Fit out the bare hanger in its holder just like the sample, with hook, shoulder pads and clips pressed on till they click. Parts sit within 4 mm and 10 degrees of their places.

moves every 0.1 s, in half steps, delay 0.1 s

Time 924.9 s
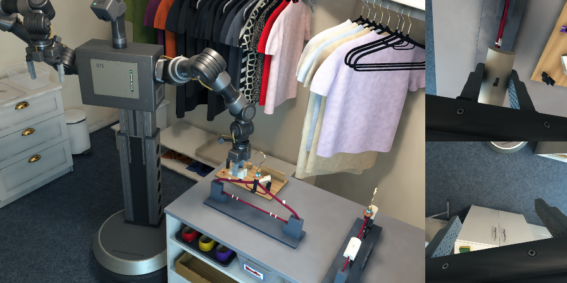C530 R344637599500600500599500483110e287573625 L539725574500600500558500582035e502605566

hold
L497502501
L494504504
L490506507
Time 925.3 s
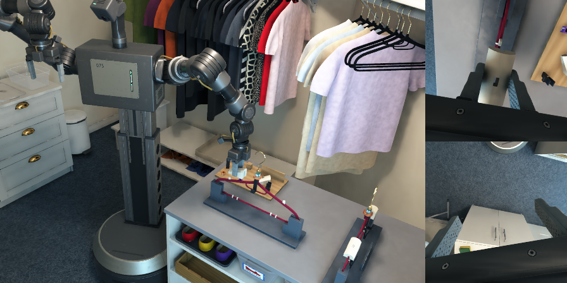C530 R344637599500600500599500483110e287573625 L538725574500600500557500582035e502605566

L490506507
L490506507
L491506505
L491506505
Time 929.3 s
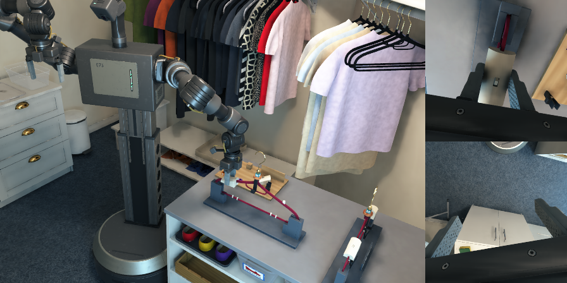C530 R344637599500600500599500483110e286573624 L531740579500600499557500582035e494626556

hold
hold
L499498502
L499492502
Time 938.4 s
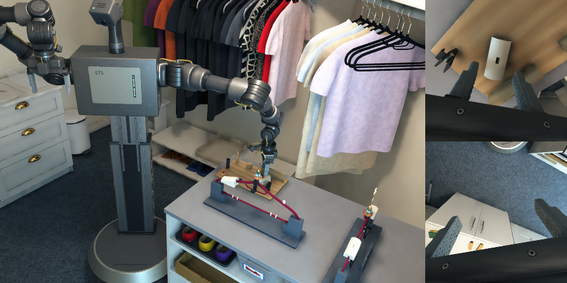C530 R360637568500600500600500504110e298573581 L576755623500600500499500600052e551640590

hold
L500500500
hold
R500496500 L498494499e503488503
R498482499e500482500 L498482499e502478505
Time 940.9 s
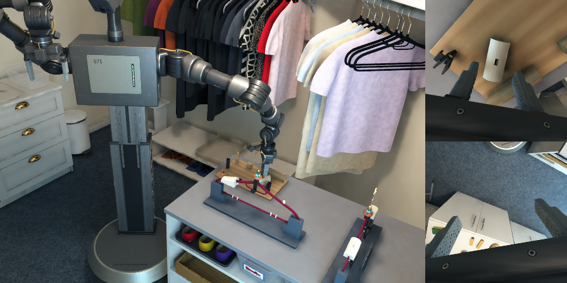C530 R360625568500600500600500504110e298561581 L576755623500600500499500600052e550640591

L500500500
L500506500
L498518499e495530498
L500534500e487550494
L500548500498498499500e484566497
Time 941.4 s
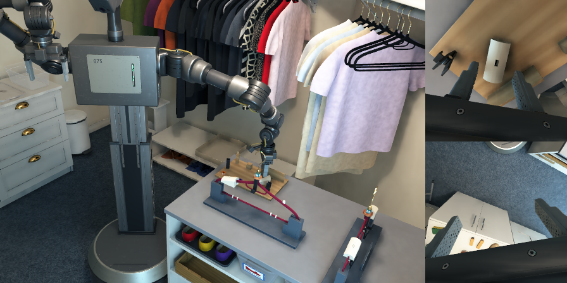C530 R360625568500600500600500504110e298561581 L576757623500600500499500600052e549644590

L498552499e484568502
L499546502500500500500e482562501
L500538500e482552501
L500530500e486542502
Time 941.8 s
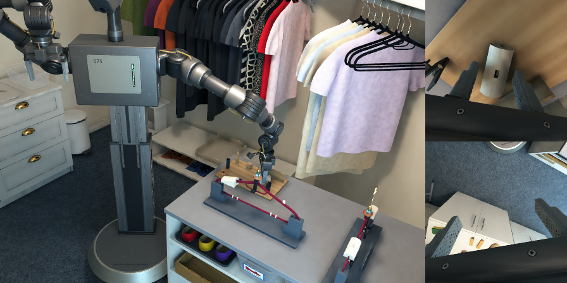C530 R360625568500600500600500504110e298561581 L576767623500600500499500600052e546657590

L498520499e492526503
Le496514500
hold
hold
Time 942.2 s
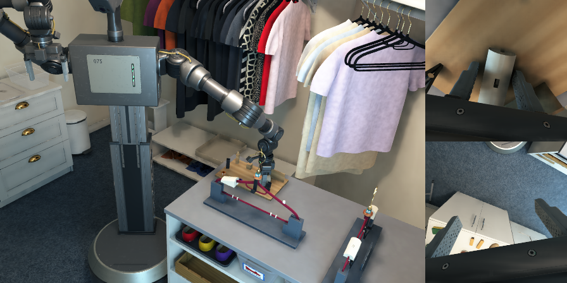C530 R360625568500600500600500504110e298561581 L576771623500600500499500600052e544660590

L500500500500500500460
L500500500500500500460
L500500500500500500460
hold
L500498500500500500464
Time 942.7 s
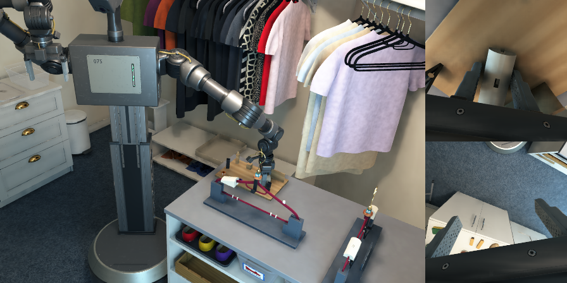C530 R360625568500600500600500504110e298561581 L576771623500600500499500600036e544660590

hold
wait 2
L500486500500498500500e496498494
L500468500500492500500e492494483
L503446493500478500500e488484473
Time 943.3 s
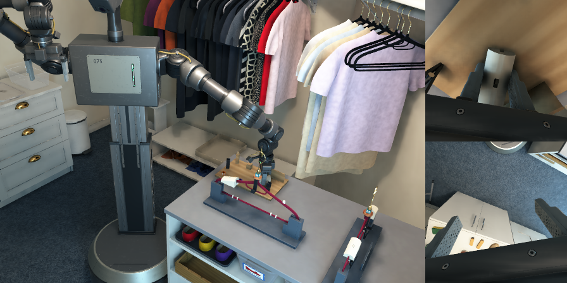C530 R360625568500600500600500504110e298561581 L576769623500600500498500600035e543660589

L509432484500464500500e494470473
L521418472500452500500e495458472
L530414463500444500500e501442474
L538412454500438500500
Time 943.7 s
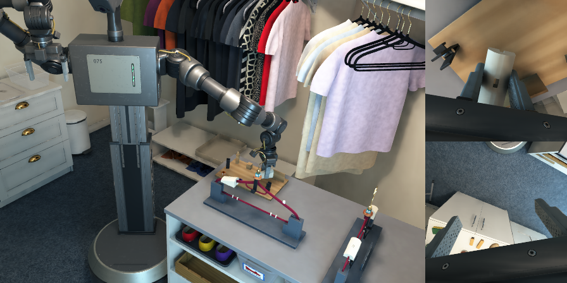C530 R360625568500600500600500504110e298561581 L579755619500600500472500596035e542652583

L541414448500436500500
L539418443500438500500
L537422438500440500500
L535426432502440501500
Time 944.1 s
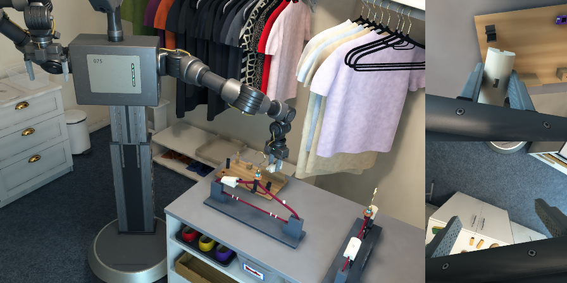C530 R360625568500600500600500504110e298560581 L587738609500600500434500575035e543635580

L534428425502438501500
L530432419502438501500
L525436415500438500500
L523438410500438500500
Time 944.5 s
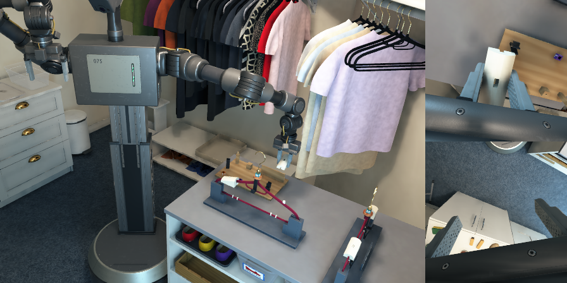C530 R360625568500600500600500504110e298561581 L593724593499600501409498542035e542622578

L520442406502438501500
L512448406502438501500
L504454408502438501500e496460505
L492466411501438498500e490462498
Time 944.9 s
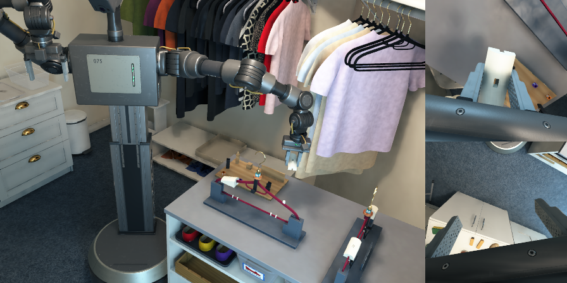C530 R360625568500600500600500504110e298561581 L596713575498600501400498500035e542613579

L481476415501438498500
L462492424501440498500
L451506429499442497500
R498500499 L438526437499442497500
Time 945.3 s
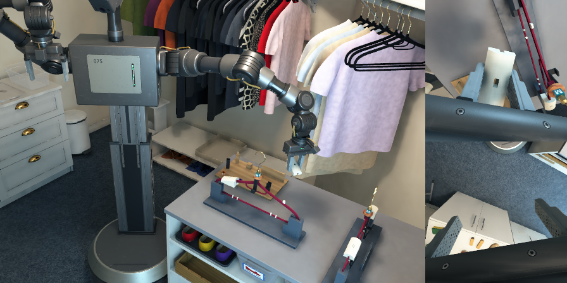C530 R360625568500600500600500504110e298561581 L591709559498600501409499459035e537608575

L435540444499442497500e455510453
L442554458499446497500e458530452
L459560470499452497500e468550459
L479554484500464500500e483552475
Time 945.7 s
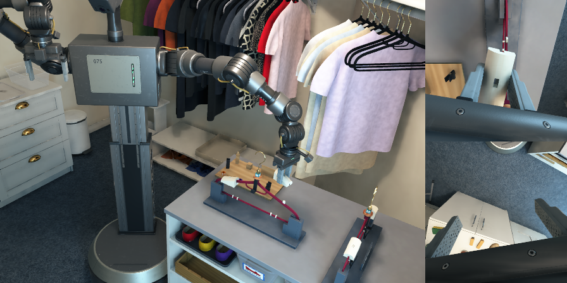C530 R359625568500600500600500504110e298561581 L580717549500600500431500428035e529613567

L490544493500474500500e491544485
L496524498
hold
hold
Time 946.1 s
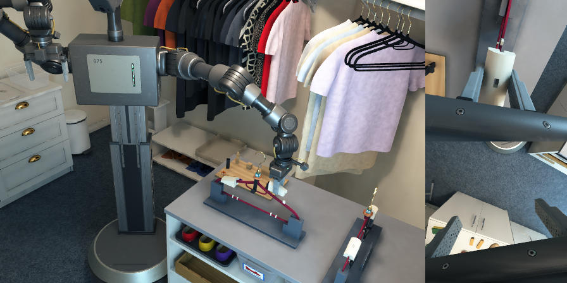C530 R360625568500600500600500504110e298561581 L578725547500600500443500418035e528618565

L499498502500500500500
hold
L503502499
L506504496
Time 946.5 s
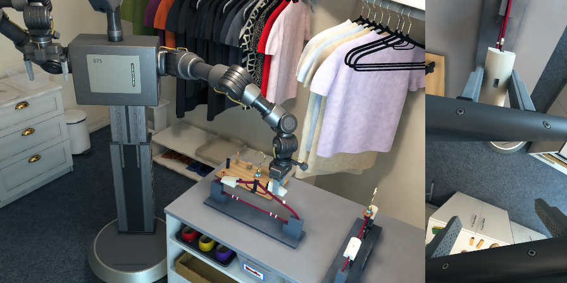C530 R360625568500600500600500504110e298560581 L577725547500600500443500418035e528619565

L509504495
L509504495e505514502
L510504493e505516502
L510506493e505520502
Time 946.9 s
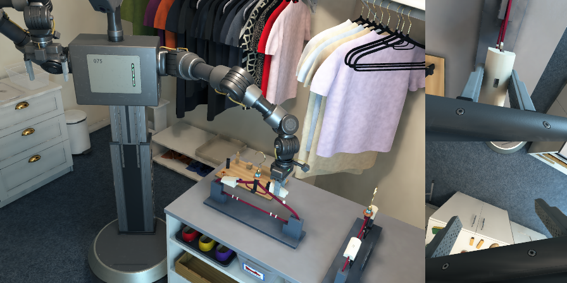C530 R360625568500600500600500504110e298560581 L579726546500600500443500418035e529621566

L510506493e508516506
L509506495e506516505
L507506494e506514505
L507506494e506516505
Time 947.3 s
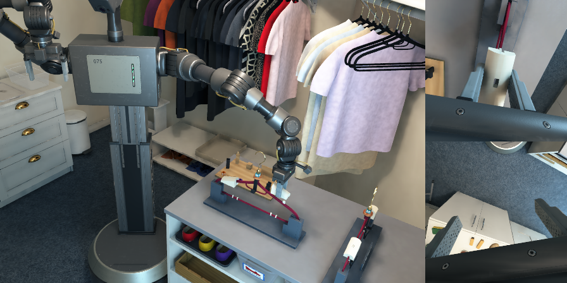C530 R360625568500600500600500504110e298561582 L581727545500600500443500418035e531625567

L508504493e508514506
L510506493e510518507
L509508495
L510504493
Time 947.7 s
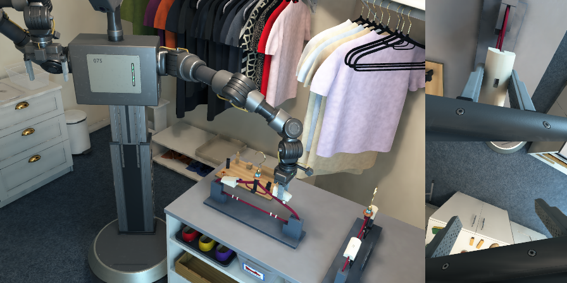C530 R360625568500600500600500504110e298561581 L583728543500600500443500418035e532628568

L507506494
L507508494
L506508496
L506510496e507524508
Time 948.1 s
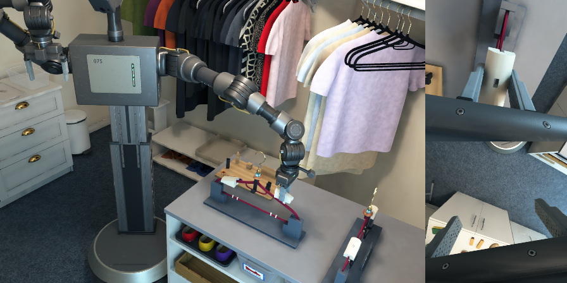C530 R360625568500600500600500504110e298561581 L584730542500600500443500418035e534630570

L503512497
L500512500500502500500
L500510500
L500512500
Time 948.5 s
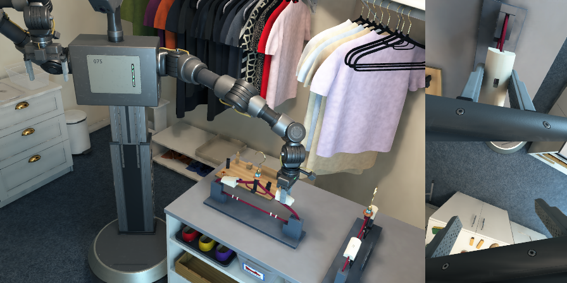C530 R360625568500600500600500504110e298561581 L585732542500600500442500418035e535634571

L500512500
L500512500e500518504
L500512500e500520504
L499512502e503520503
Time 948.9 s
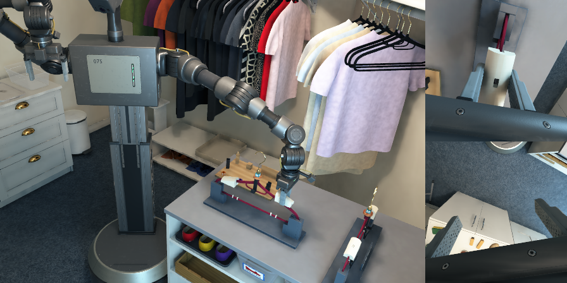C530 R360625568500600500600500504110e298561581 L585735542500600500442500418035e535637571

L500512500
L500512500
L500512500
L499512502
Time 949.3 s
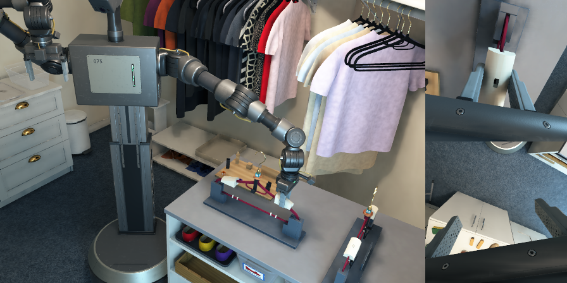C530 R360625568500600500600500504110e298561581 L585737541500600500442500418035e536640572

L500512500
L500512500e503518508
L500512500e507522510
L500512500
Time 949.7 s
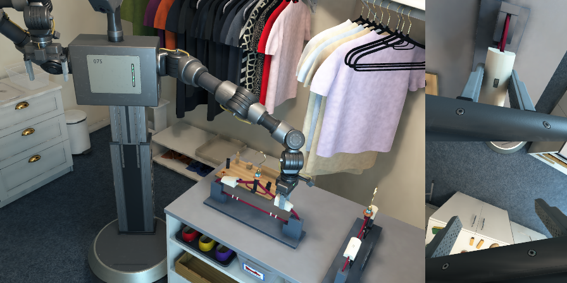C530 R360625568500600500600500504110e298561581 L585740542500600500442500418035e537643574

L501512503
L501518503
L499522502
L500528500
